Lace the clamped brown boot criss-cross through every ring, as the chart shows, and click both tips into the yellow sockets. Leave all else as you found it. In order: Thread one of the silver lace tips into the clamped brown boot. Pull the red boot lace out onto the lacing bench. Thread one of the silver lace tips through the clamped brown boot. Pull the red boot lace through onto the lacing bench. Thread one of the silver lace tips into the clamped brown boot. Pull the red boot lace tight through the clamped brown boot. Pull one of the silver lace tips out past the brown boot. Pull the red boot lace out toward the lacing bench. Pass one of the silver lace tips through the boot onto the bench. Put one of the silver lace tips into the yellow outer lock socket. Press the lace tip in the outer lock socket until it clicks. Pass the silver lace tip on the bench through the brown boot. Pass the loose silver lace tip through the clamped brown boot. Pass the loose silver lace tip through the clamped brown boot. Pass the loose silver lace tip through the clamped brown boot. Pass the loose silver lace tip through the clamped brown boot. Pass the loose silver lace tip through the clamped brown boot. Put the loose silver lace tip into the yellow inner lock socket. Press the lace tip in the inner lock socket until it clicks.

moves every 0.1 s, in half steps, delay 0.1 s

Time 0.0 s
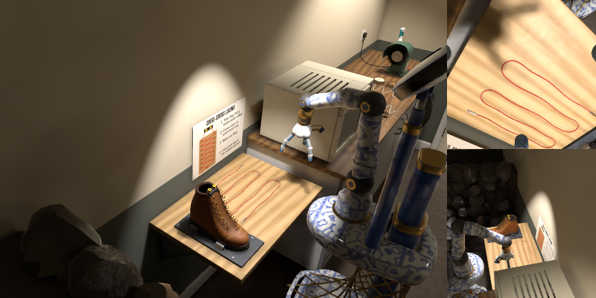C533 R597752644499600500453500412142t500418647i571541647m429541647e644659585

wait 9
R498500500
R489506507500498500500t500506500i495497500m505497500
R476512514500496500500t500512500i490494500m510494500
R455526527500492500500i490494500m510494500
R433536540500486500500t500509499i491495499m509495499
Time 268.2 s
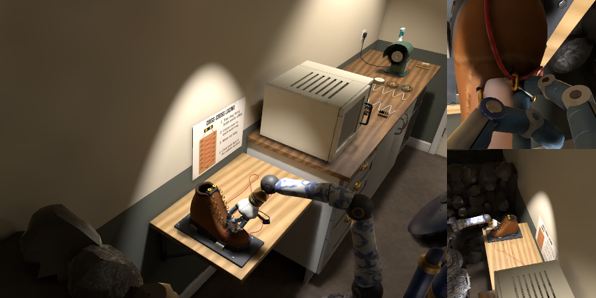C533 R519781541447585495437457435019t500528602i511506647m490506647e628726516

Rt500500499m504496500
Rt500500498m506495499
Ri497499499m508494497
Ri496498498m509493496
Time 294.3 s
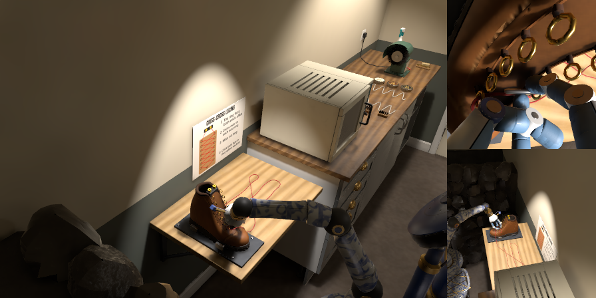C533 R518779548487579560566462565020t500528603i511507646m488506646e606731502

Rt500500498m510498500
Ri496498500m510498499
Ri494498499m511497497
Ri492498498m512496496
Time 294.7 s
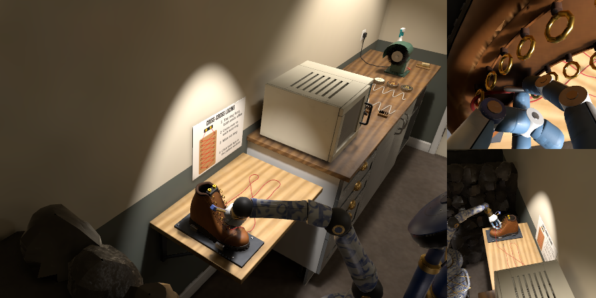C533 R518779548487579560566462565016t500528601i510504647m492505648e606731502

R499502502t500500501i490498496m513496494
Rt500500502i488499495m513496493
Ri487500493m509498494
Ri487501493m506500496
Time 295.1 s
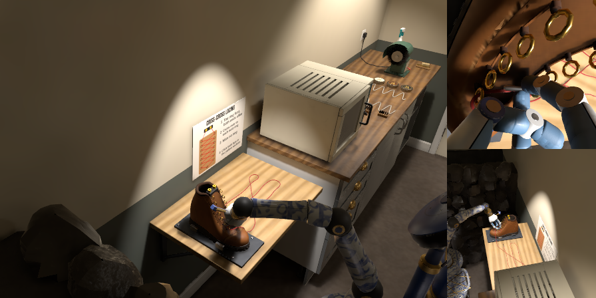C533 R518778548487579560566462565015t500528602i509503648m493504649e607731502

hold
hold
hold
R500500500494504501500
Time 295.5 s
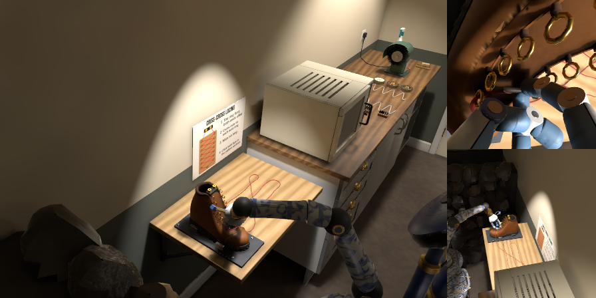C533 R518779549487579560565462565015t500528603i507504646m491505648e606731502

R500500500489506505500
R497500497487506507500
R496500493489504507500t500500499i501500501m504497497
R499496488493504504500i502500502m506495496
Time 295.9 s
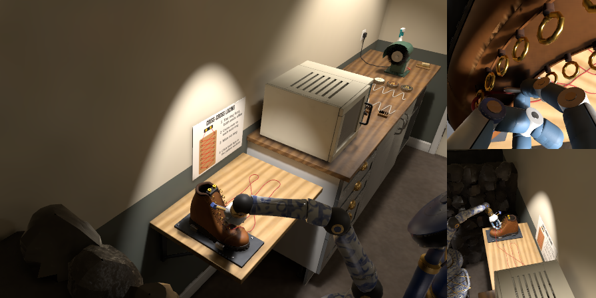C533 R518778548487582555569467565015t500528603i506504646m491506648e606732503

R505490486495502503500i503500503m508494495
R511482485t500500501m509494495
R513478487t500500501i499500500m503499499
R508484490t500500499i497500498m498502502
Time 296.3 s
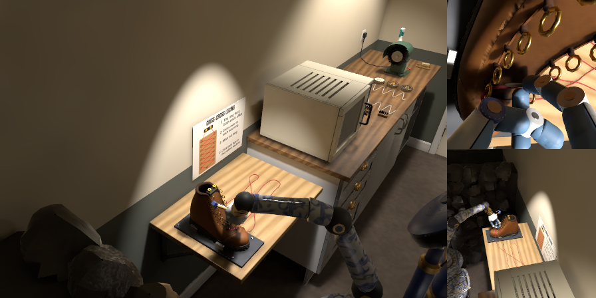C533 R519777546486584552570472565012t500528602i510504649m497501644e608731502

Rt500500498m496504503
Rm496503502
hold
Ri502501499m496503500
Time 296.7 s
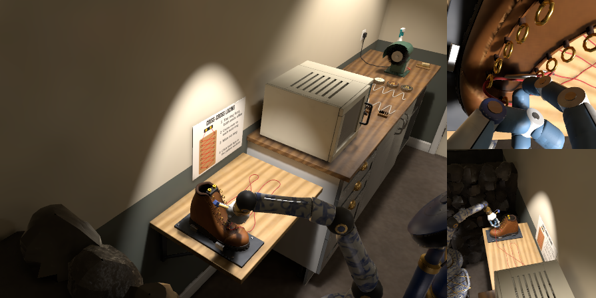C533 R520775544486584552570472565014t500528601i508505648m494503646e609730502

Rt500500501
hold
Rt500500502
hold
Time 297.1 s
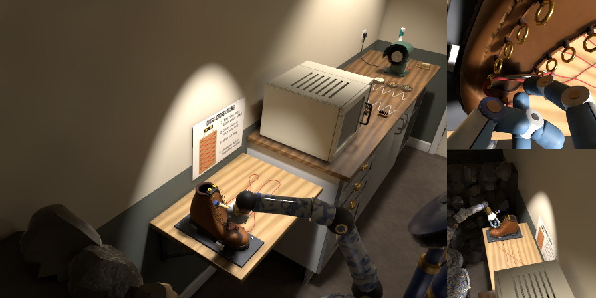C533 R519775544486584552570472565018t500528601i510506647m490505646e609730502

hold
Rt500500499
Rt500500498
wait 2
R500502500505498497500
R500504500515496492500t500500501
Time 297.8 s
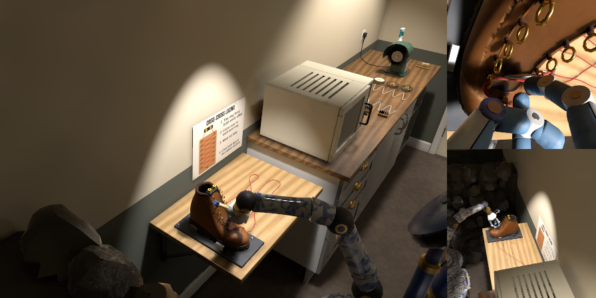C533 R519775544486584552570471565018t500528601i510506647m490505646e609730502

R499506502527492485500
R497508503534488480500t500500502
R495512503532490480500t500500501
R495512505524494486500
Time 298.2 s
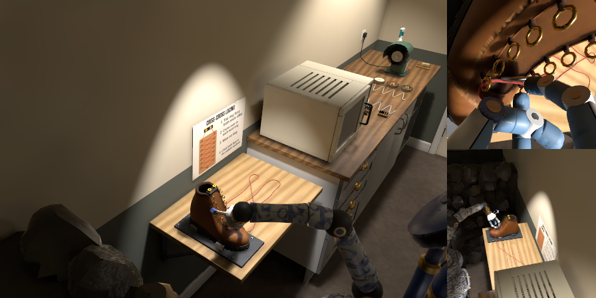C533 R519776545490574567562452562018t500528602i510506647m490506646e607731499

R496512509514496491500t500500499
R496512511t500500498
R498512509
R499508506
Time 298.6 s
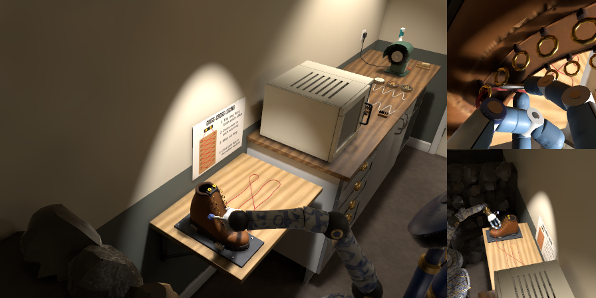C533 R518779547493568573557443559018t500528601i510506647m490506646e604732498

R499506504
R497504505t500500501
Rt500500502
R500502502m500501501
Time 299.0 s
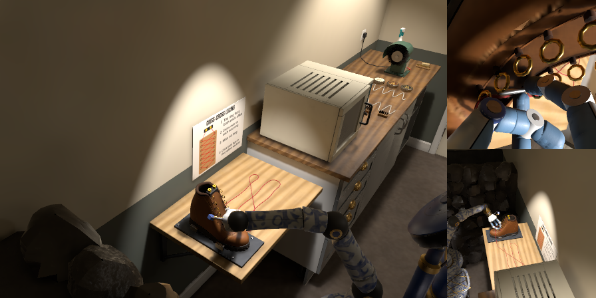C533 R518780548493568573557443559018t500528601i510506646m490505646e603733498

hold
Ri501500500
Rt500500498i501499500m498502502
Rm498503502
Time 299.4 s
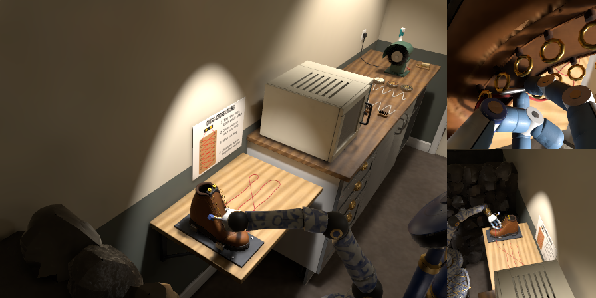C533 R518780548493568573557443559018t500528602i510506647m491505646e603733498

Rm497504502
Rm496505503
hold
hold
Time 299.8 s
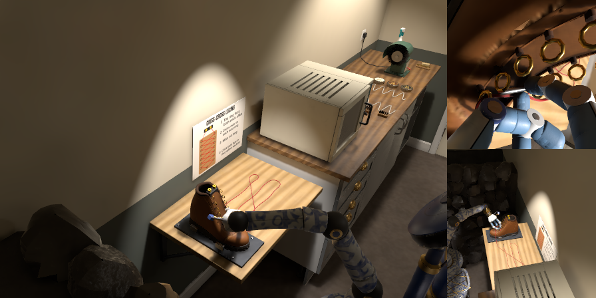C533 R518780548493568573557443559018t500528600i510506647m491505647e603733498

hold
Rt500500502i495497500m504498499
Ri492495500m506496499
Rm508495498
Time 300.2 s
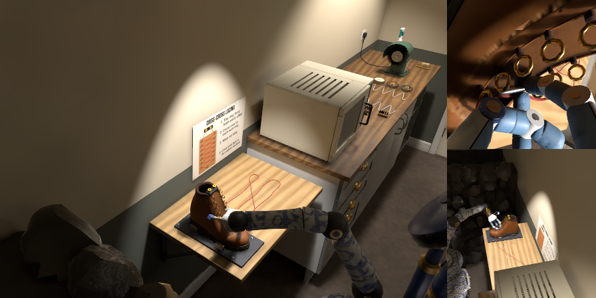C533 R518780548493568573557443559017t500528601i509506647m491505647e603733498

R499502502t500500499i491494498m508495497
Rt500500498i493494497m505497497
Ri495494496m503498497
Ri499496496m500500497
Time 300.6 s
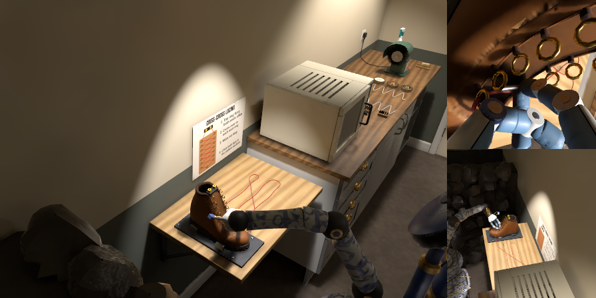C533 R518779548493568573558443559011t500528601i505504648m495503647e604733498

Rt500500501i505498499m498502498
Ri509500499m497502498
Ri509499499m497503500
Rt500500501i509499500m498501502
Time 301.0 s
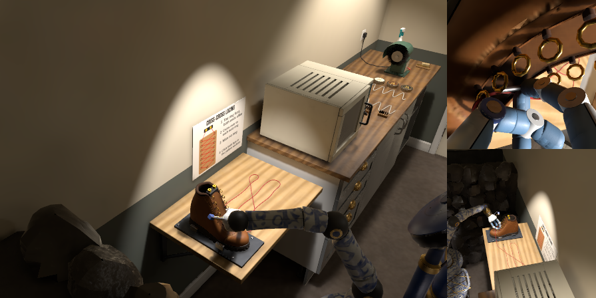C533 R518780548493568573557443559014t500528601i507504646m493504644e603733499

Ri506498501m500500502
Ri502497503m502499502
Rt500500499i493494500m504497501
Rt500500498i491495500m506496500
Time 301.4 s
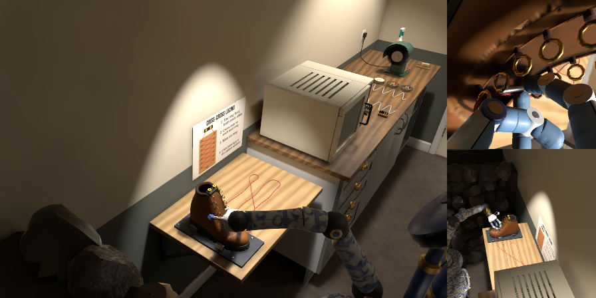C533 R518780548493568573557443559017t500528602i511504646m492505647e603733498

Ri491497499m507495498
Ri490497498m507495496
Rt500500501m503498497
Ri492498496m501500497
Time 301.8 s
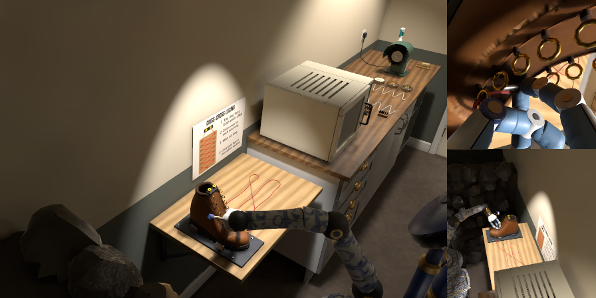C533 R518779548493568573558443559011t500528600i505504648m495502647e604733498

Rt500500502i496498496
Ri503500498
Ri507500499m502501499
Ri509500500
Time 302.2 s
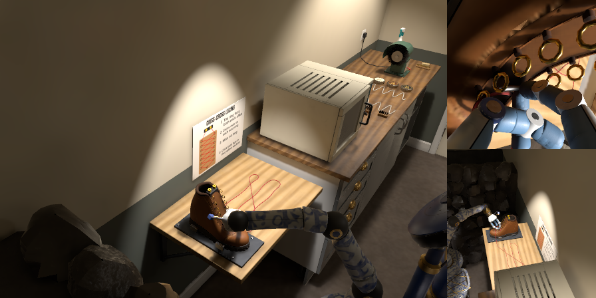C533 R518780548493568573557443559012t500528602i504504646m494503645e603733499

Rt500500499i510499501m503500500
Rt500500498i508499502m503499500
Ri505498503m503498499
Ri498496502m501497499
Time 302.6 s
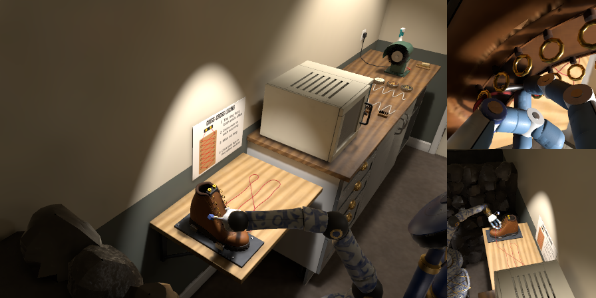C533 R518780548493568573557443559015t500528601i511505646m496504646e603733499

Ri492494500m500497499
Rt500500501i491496499m499498499
Rt500500502i490496498m499500499
Ri490496497m498502500
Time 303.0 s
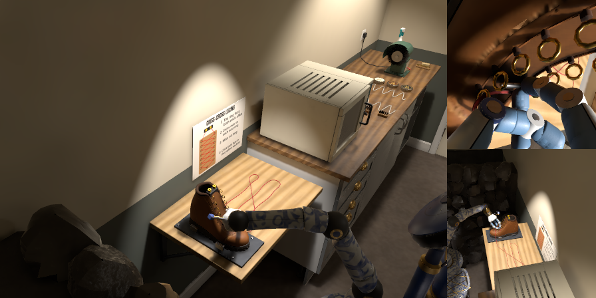C533 R518779548492568573558443559012t500528601i506504648m495501645e604733498

Ri493496496m499503500
Ri498496496
Rt500500499i506498499m502501500
Rt500500498i511499500
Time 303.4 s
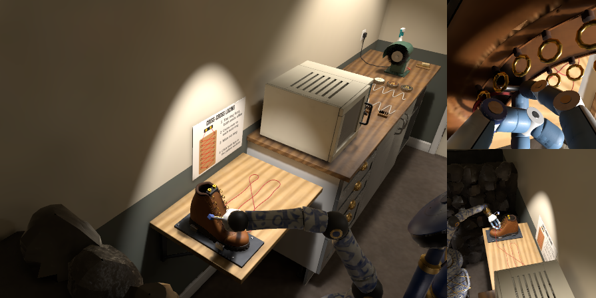C533 R518780548493568573557443559013t500528602i504505647m492503646e603733498

Ri512498500m503500500
Ri513497500m504499499
R498500500i510497501m504498499
Rt500500501i505497503m504497499
